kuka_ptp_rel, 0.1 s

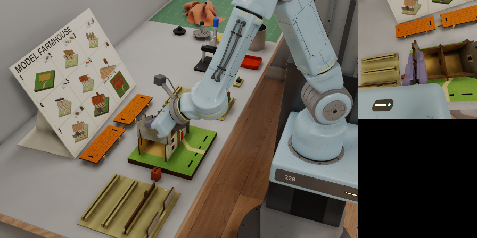R joints 61 22 23 128 -120 56 -56, 344 -412 128, -1 -82 -57, -100 1 0, 3. Torso joints 416. Base. Camera 1222 25 838, -75 -31 -58, -38 93 0

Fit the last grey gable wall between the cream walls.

GRIP(0.0)
